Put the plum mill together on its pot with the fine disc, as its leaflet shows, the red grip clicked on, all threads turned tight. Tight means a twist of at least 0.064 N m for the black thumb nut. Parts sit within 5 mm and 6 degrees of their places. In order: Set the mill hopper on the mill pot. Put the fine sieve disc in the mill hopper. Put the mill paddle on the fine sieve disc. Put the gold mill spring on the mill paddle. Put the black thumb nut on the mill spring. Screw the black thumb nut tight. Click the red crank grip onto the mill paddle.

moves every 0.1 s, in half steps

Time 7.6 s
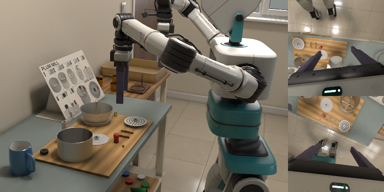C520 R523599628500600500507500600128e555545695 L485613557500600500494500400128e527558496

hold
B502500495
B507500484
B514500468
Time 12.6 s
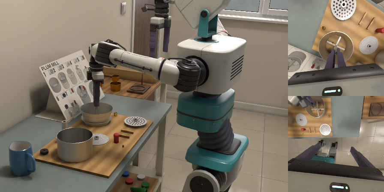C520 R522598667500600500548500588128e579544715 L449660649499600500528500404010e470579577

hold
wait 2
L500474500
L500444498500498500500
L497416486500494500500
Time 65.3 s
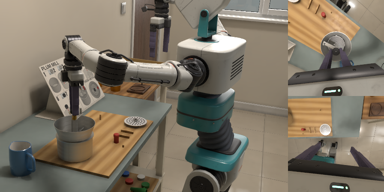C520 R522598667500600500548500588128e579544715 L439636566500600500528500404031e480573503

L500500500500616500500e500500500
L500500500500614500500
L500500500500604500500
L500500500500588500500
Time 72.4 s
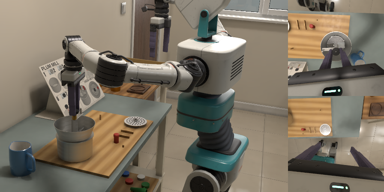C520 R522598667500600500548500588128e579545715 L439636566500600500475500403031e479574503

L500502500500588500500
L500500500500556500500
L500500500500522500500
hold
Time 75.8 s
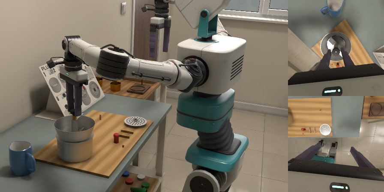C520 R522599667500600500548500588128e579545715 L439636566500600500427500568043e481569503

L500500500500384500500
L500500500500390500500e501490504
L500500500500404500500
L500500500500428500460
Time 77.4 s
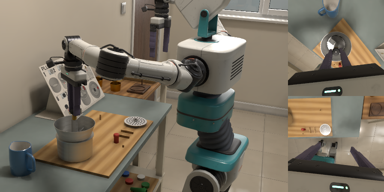C520 R522598667500600500548500588128e579544715 L439637566500600500451500587030e480569504

L500500500500616502500
L500500500502616500500e502502498
L500500500500616500500
L500500500500616500500
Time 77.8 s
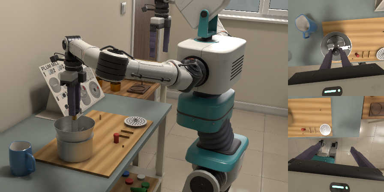C520 R522599667500600500548500588128e579545715 L439637566500600500535500594030e480570503

L500500500502616500500
L500500500502614500500e502500498
L500500500500614500500
L500500500500616500500
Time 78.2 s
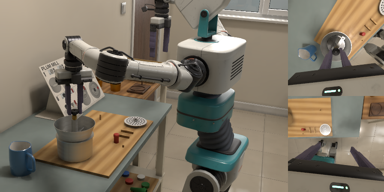C520 R522598667500600500548500588128e579544715 L439637566500600500590500544030e480571503

L500500500500616500500
L500500500500616500500
L500500500500616500500e500500500
L500500500500616500500
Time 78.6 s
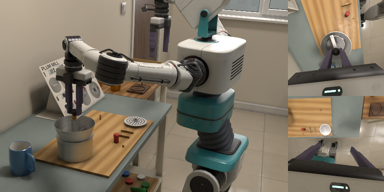C520 R522598667500600500548500588128e579544715 L439637566500600500587500450030e480572503

L500500500500616500500
L500500500500616500500
L500500500500614500500e500500500
L500500500500614500500
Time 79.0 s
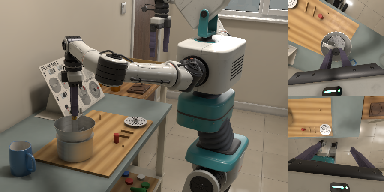C520 R522598667500600500548500588128e579544715 L439637566500600500518500402030e480573503

L500500500500616500500
L500500500500610500500
L500500500500596500500e500498500
L500500500500574500500
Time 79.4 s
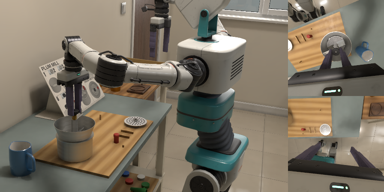C520 R522598667500600500548500588128e579544715 L439637566500600500445500416030e480574503

L500500500500538500500
hold
hold
L500500500500500500512
hold
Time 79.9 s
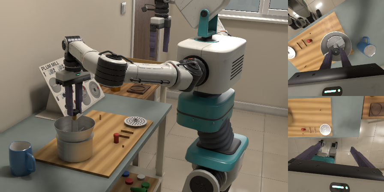C520 R522598667500600500548500588128e579544715 L439637566500600500437500423030e479574503

hold
hold
L500500500500498500500
L500500500500460500500
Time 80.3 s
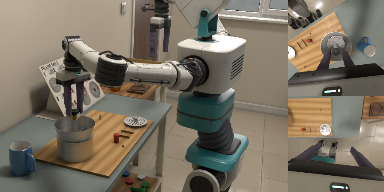C520 R522598667500600500548500588128e579544715 L439637566500600500440500420042e479574503

L500500500500414500500
L500500500500388500500
L500500500500382500500e500494502
L500500500500382500500
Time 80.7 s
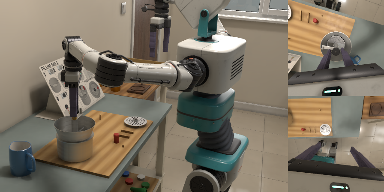C520 R522599667500600500548500588128e579544715 L439637566500600500518500402042e480573503

L500498500500382500500
L500500500500382500500e502492500
L500500500500382500500
L500500500500382500500
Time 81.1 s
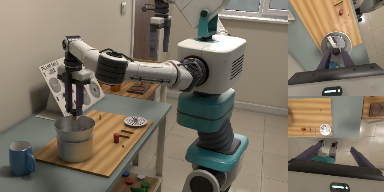C520 R522598667500600500548500588128e579544715 L439637566500600500582500443042e480572503

L500500500500382500500
L500500498500382500500e502494500
L500500500502382500500
L500500500502382500500
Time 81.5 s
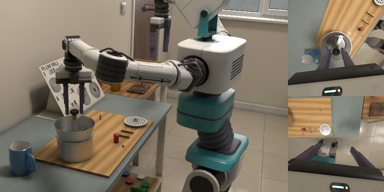C520 R522598667500600500548500588128e579544715 L439637566500600500593500538042e480571503

L500502500500382500500e502494500
L500500500500382500500
L500498502500384500500
L502500500500396500500e502490502
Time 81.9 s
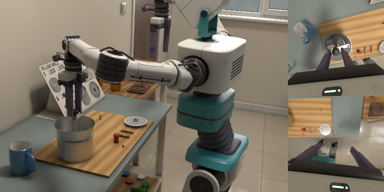C520 R522598667500600500548500588128e579544715 L439637566500600500531500595042e480571503

L500500500500410500460
L500498500500444500460
L500500500500478500460
hold
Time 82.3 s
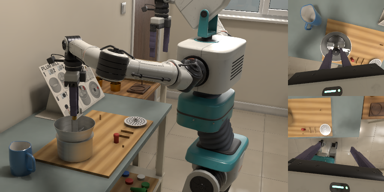C520 R522598667500600500548500588128e579544715 L439637566500600500497500600031e480569503

L500502500500500500490
L500502500500500500490
L500502500500504500490
L500502500500538500500
L500502500500582500500
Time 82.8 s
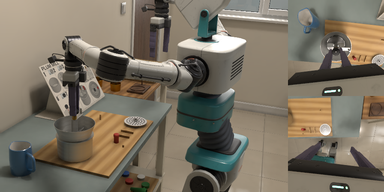C520 R522598667500600500548500588128e579544715 L439637566500600500517500599030e480570503

L500502500500604500500
L500502500500610500500
L500502500500610500500e500500500
L500502500500610500500
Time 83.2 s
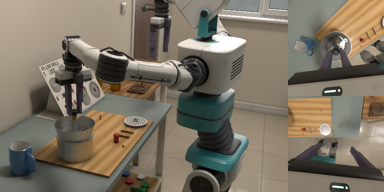C520 R522598667500600500548500588128e579544715 L439637566500600500583500555030e480571503

L500502500500610500500
L500504500500610500500
L500504500500610500500e500502500
L500506500500610500500
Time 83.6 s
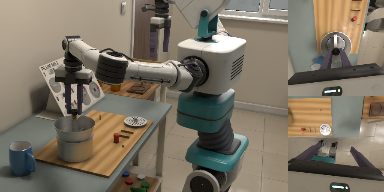C520 R522599667500600500548500588128e579545715 L439637566500600500597500476030e480572503

L500506500500610500500
L500508500500610500500
L500508500500610500500e500504498
L500508500500610500500e502500498
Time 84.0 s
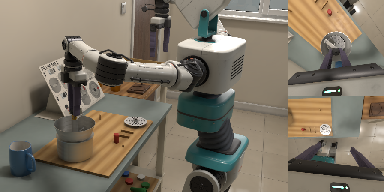C520 R522598667500600500548500588128e579544715 L439637566500600500548500412030e479573503

L500508500500610500500e502502498
L500508500500610500500e500506498
L500508500500600500500e500506498
L500508500500584500500e500506498
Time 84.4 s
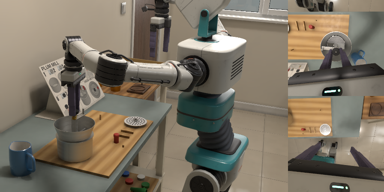C520 R522598667500600500548500588128e579544715 L439637566499600500475500403031e480573503

L502506498500554498500e500502500
L502506498500524498500
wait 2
L500500500500500500500
hold
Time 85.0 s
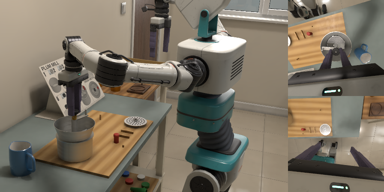C520 R522599667500600500548500588128e579544715 L439637566499600500459500409030e480573503

hold
hold
L498500500500500500517
hold
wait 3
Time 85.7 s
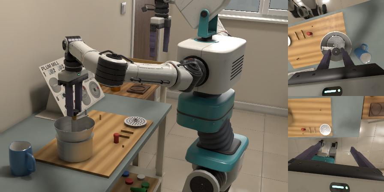C520 R522598667500600500548500588128e579544715 L439637566500600500459500409047e480573503

hold
hold
hold
L504480501500496498500
L512462508500488498497
